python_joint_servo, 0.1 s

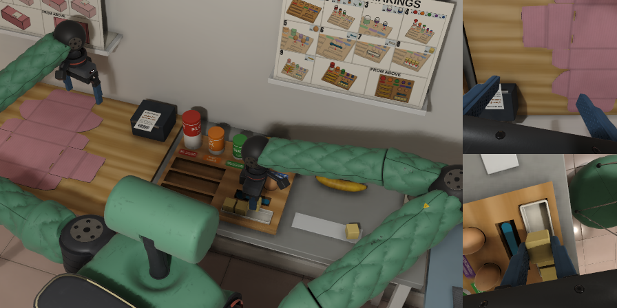R joints 117 29 -105 131 107 -74 -6, 500 18 89, 0 0 -100, -97 -22 0, 30. L joints 83 95 -53 118 105 -115 27, 480 617 243, 0 0 -100, 0 100 0, 110. Torso joints 461. Camera -393 -442 1359, 58 35 -73, 52 -85 1
right.servo_j([2.046, 0.501, -1.830, 2.283, 1.871, -1.291, -0.111])
right.gripper.move(0.030)
left.servo_j([1.441, 1.651, -0.927, 2.062, 1.833, -2.013, 0.473])
left.gripper.move(0.110)
torso.move(0.461)

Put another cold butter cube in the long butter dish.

right.servo_j([2.043, 0.496, -1.830, 2.283, 1.869, -1.285, -0.105])
right.gripper.move(0.028)
